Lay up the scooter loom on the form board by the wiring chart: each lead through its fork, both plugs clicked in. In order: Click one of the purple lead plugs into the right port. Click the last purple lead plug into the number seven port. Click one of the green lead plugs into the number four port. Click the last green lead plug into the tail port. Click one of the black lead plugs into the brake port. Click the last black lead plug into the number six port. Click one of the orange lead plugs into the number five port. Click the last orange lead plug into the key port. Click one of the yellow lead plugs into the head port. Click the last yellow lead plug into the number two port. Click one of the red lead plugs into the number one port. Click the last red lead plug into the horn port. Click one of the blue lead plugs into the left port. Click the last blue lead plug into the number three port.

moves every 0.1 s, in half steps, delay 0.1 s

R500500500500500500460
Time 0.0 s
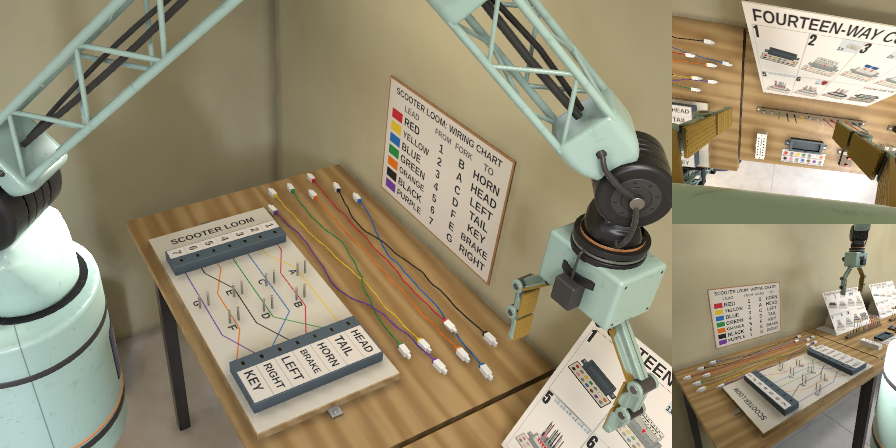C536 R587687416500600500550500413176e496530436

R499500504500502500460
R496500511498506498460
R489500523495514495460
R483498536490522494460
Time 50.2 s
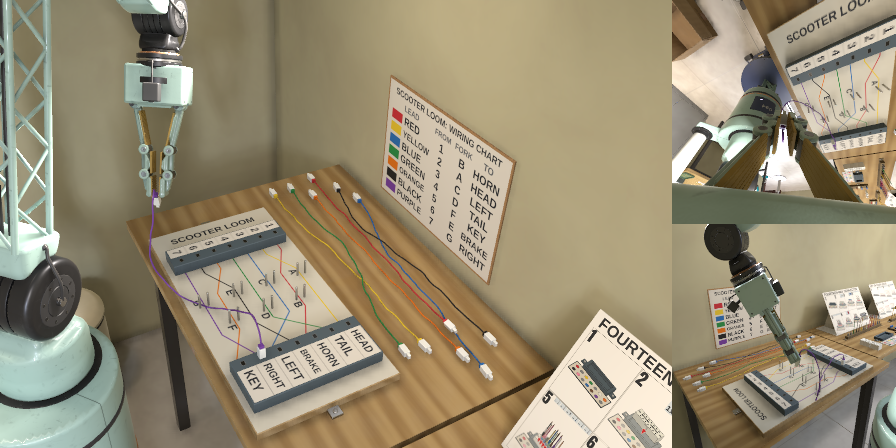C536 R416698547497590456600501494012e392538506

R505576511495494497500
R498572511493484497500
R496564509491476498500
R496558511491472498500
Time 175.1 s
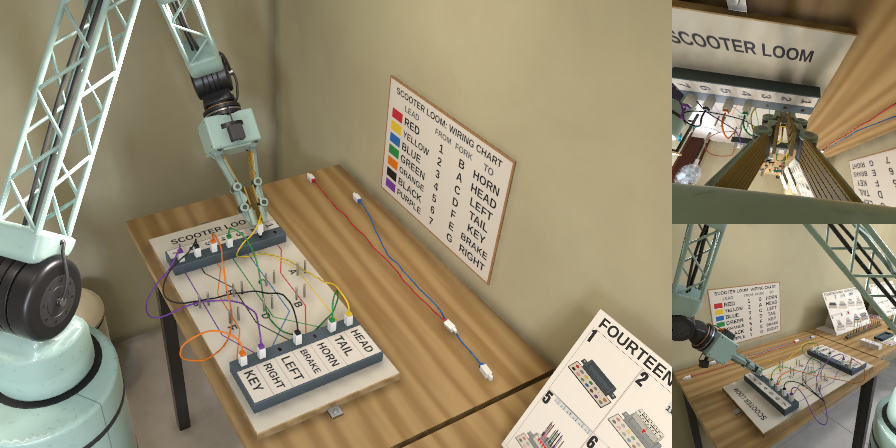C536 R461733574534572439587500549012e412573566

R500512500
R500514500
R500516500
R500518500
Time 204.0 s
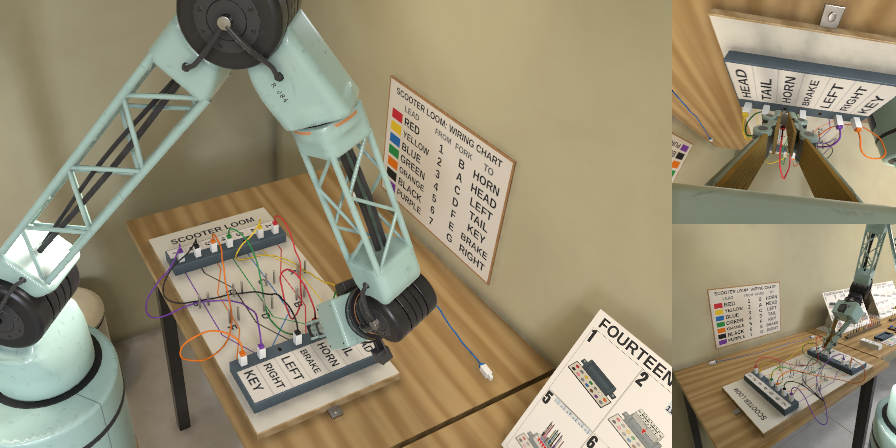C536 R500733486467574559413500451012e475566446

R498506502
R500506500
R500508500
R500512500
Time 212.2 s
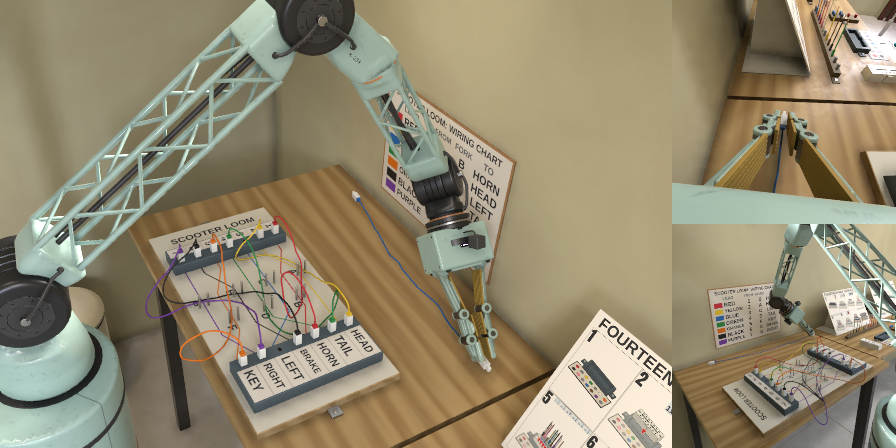C536 R578743486526573437408499461012e491589512

R439442528535500521500
R427446530535500521500
R419448532538500522500
R419452532538502522500
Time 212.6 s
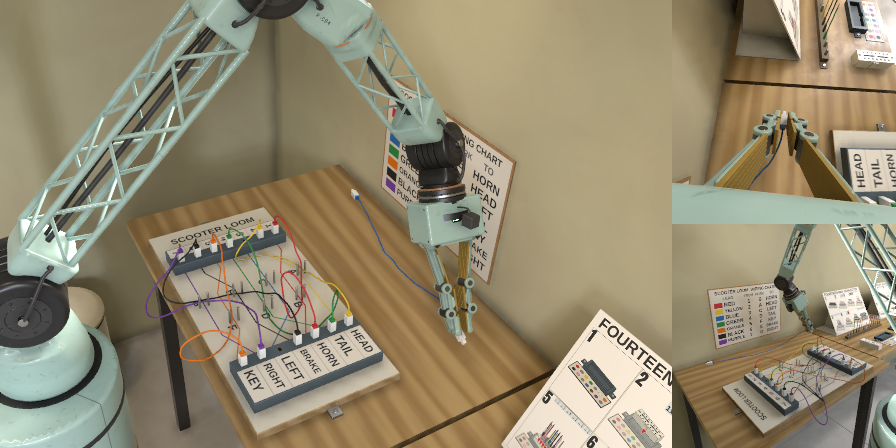C536 R565731492517588455409497459012e477572502

R419454530538502524500
R417456524538500524500
R416460517538500524500
R418470508538500522500
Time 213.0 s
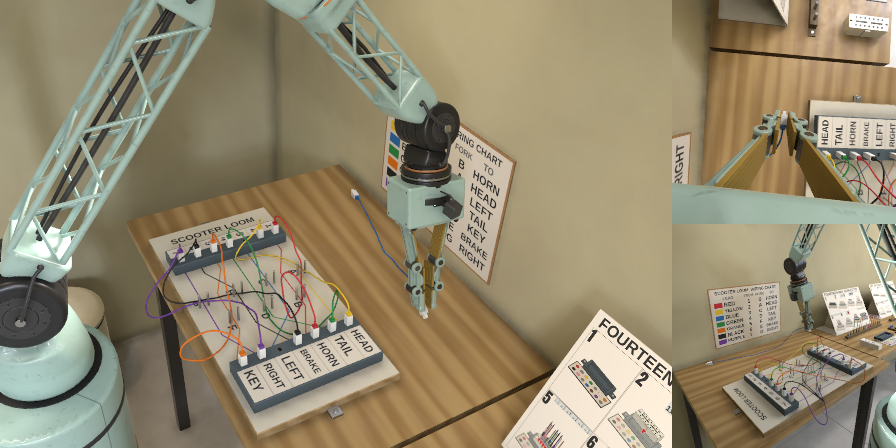C536 R547721497505597478410495458012e463559491

R418478498538498522500
R417486484540498522500
R417490475540498522500
R417498465539500520500
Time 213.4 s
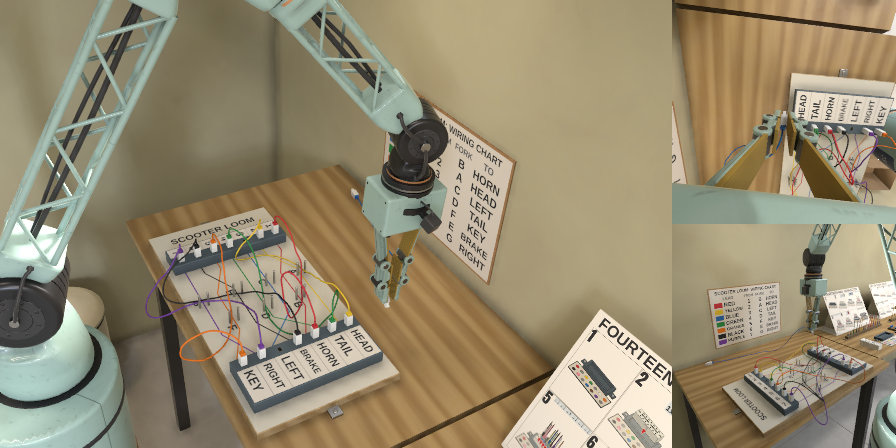C536 R530717496493600504411495455012e453551479

R414504455537500520500
R415508449537498520500
R415512449537496520500
R415512449535496521500
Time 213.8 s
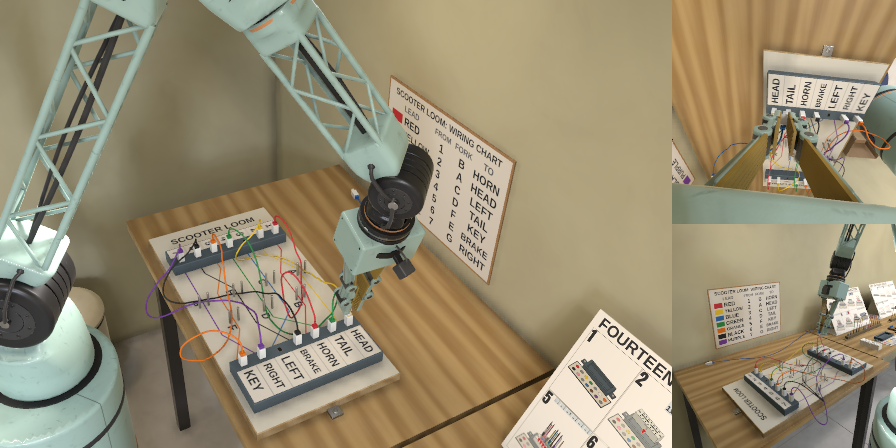C536 R512718487481594529412497453012e450549464

R418510453533498519500
R430508460531498518500
R444508469528498514500
R463508480521496514500
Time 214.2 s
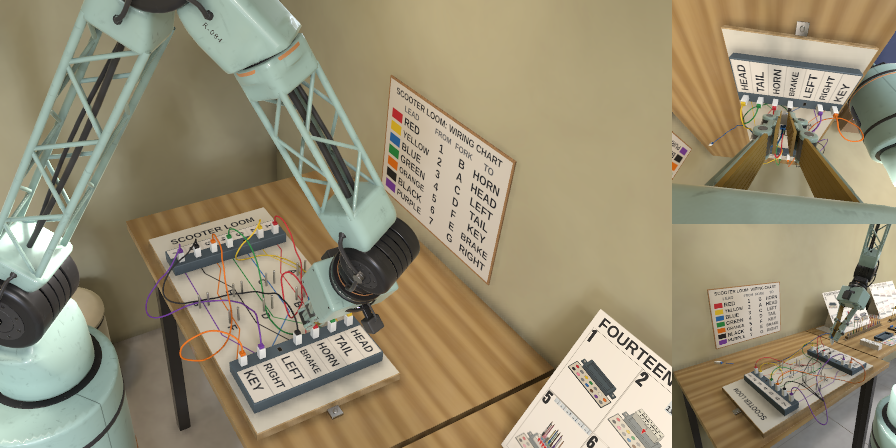C536 R496720478473582551412500452012e454552449

R472512486517496511500
R470528486510498508500
R462544486
R466552495500500500500
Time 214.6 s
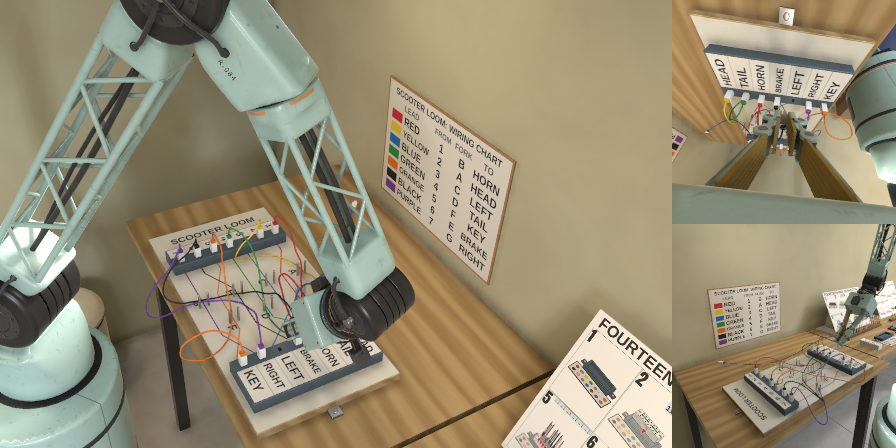C536 R489724474467574559413500451012e462557441

R475550508
R485534516
R489516515
R494504510
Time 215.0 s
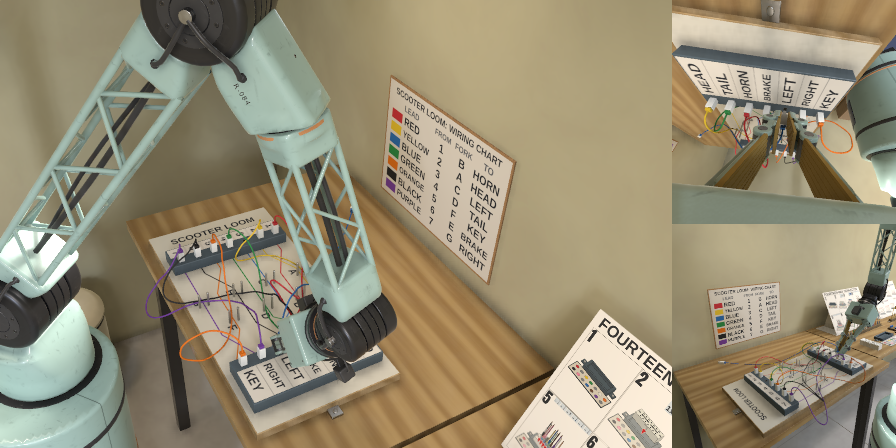C536 R484733476466574559413500451012e468562438

hold
hold
hold
R498506500498500498500
R498512500496500499500
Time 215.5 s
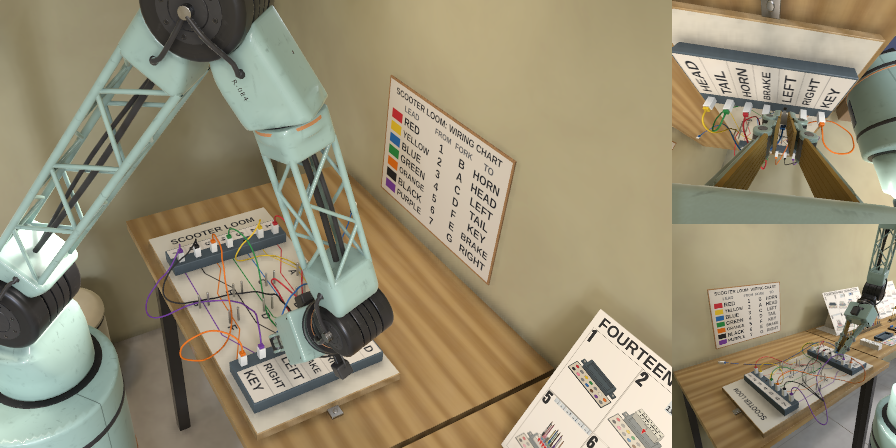C536 R484733477467574558413500451012e467561439

R498516500
R500514500498500498500
R500514500
R500516500
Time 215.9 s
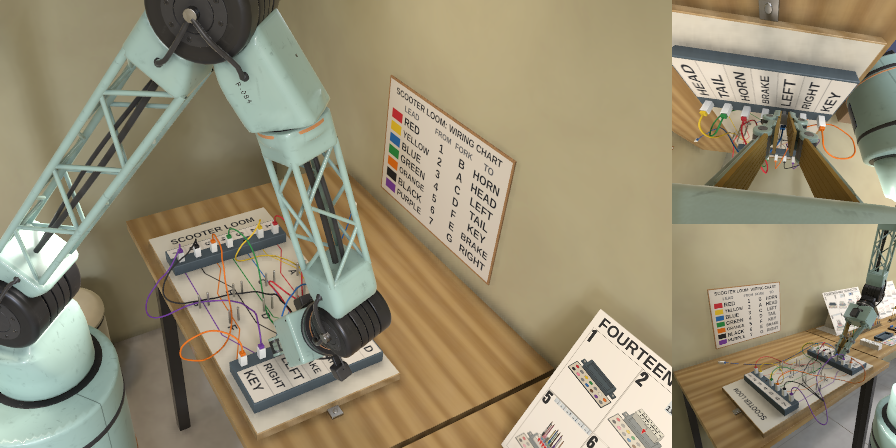C536 R484736477468575557413500451012e469562440

R500518500
R500518500
R500512500
hold
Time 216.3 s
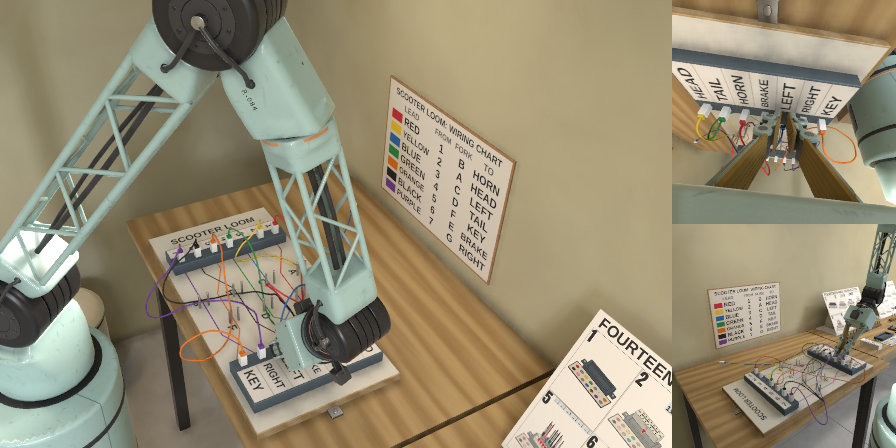C536 R484738477467575558413500451012e471564439

hold
R500506500
R500502500
R500500500
R500498500
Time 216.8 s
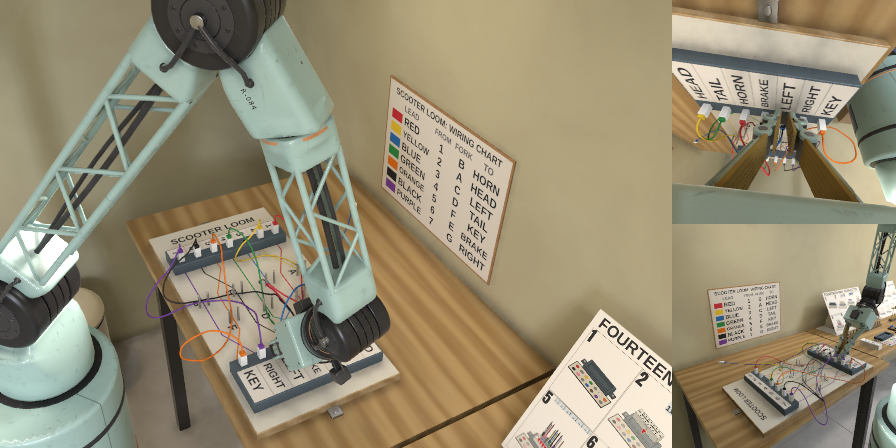C536 R484737477468576557413500451012e470563439

hold
hold
R500498500500500500512
hold
hold
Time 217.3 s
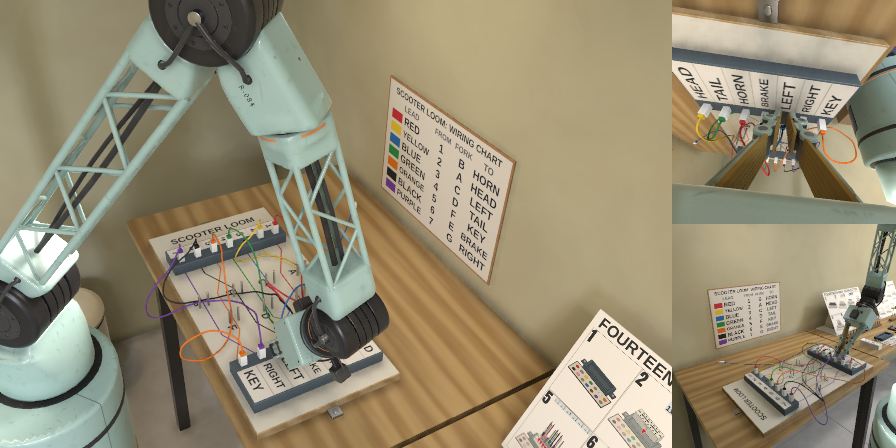C536 R484737477468576556413500451012e470563440

hold
hold
hold
R503494495
R506484489
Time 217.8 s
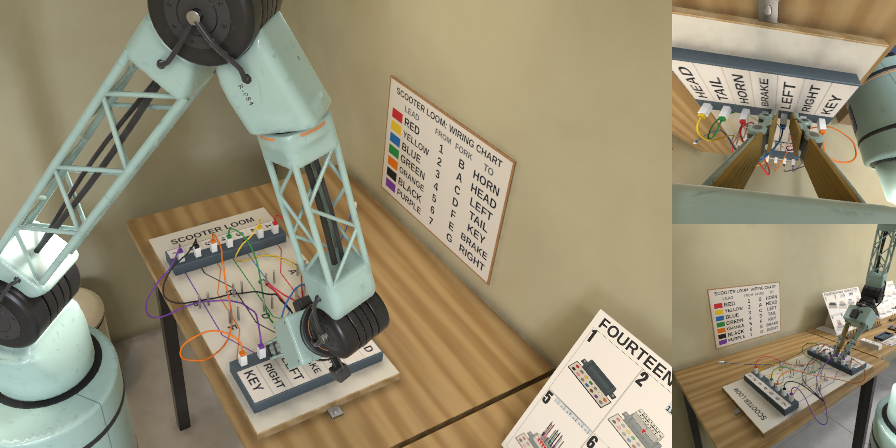C536 R484737477468576556413500451024e469562440

R510468481
R512452479
R510444481502496498500
R506448490505488493500
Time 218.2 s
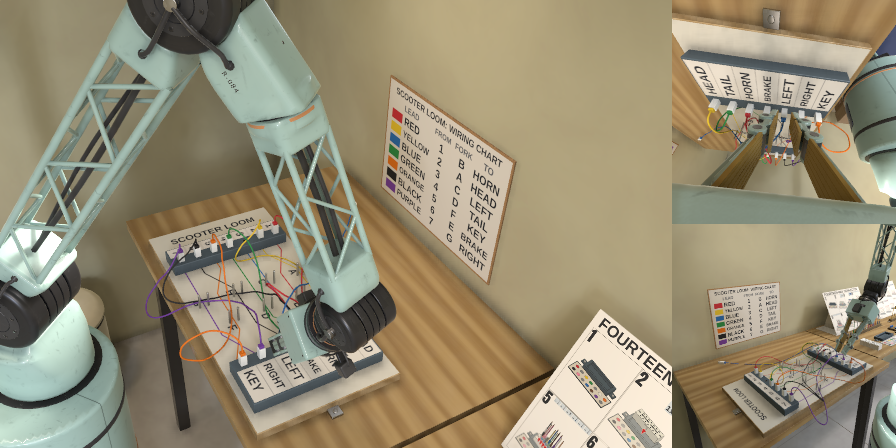C536 R486729473469576556413500451024e464559439

R503444503507480486500
R502426520510472479500
R508424543511468475500
R515444570512464473500
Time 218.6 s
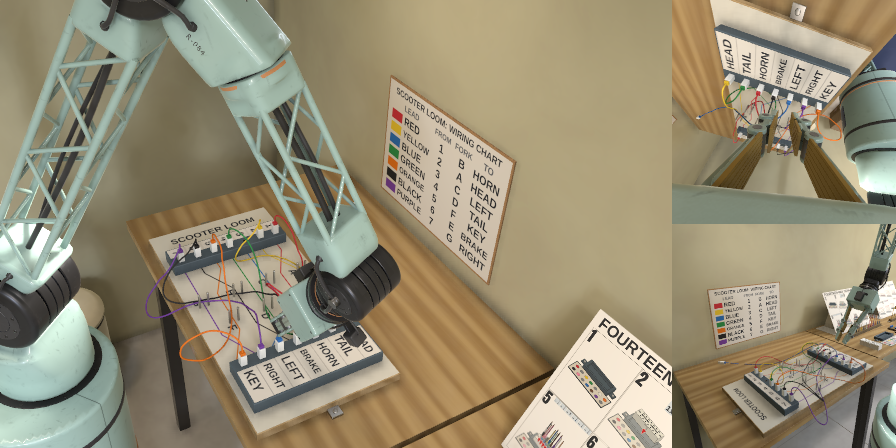C536 R487715475470578555423514438024e453552443

R523468593515464474500
R524488607515466474500
R526502611513470475500
R525506615515470474500
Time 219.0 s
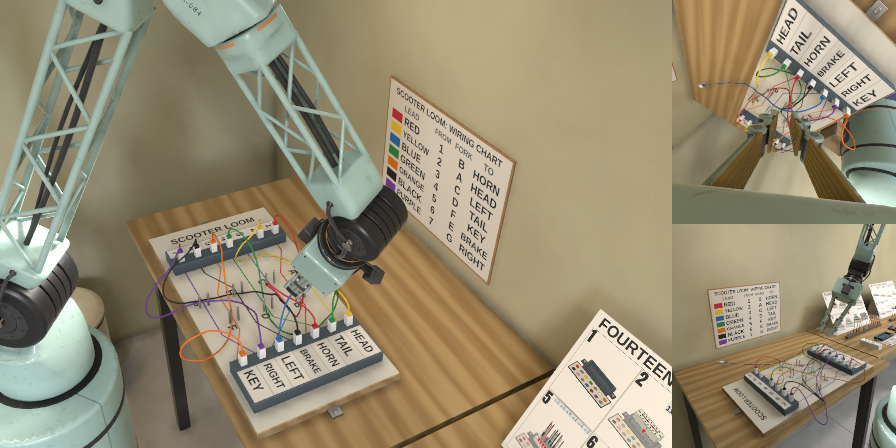C536 R491709495470580553446531422024e446547455

R527506613514470472500
R526506611516470470500
R525506613516472470500
R527508613516472470500
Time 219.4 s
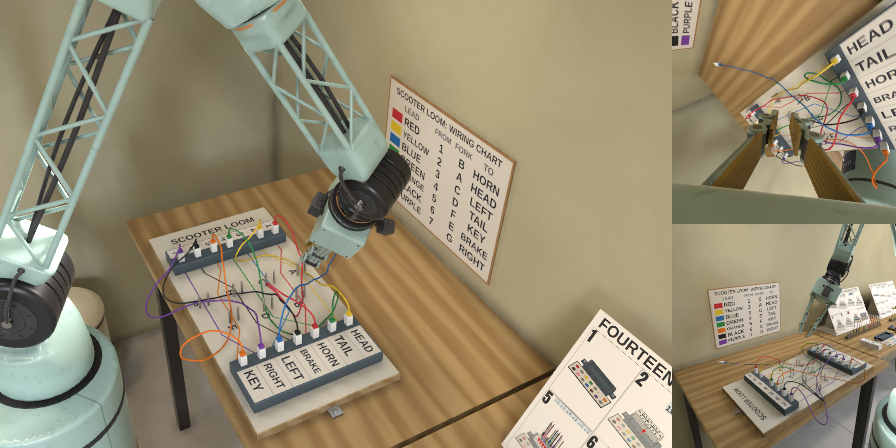C536 R497711518473581552473545415024e448548467

R527506613515472468500
R527506613515470468500
R526506611515470466500
R527506613515470466500
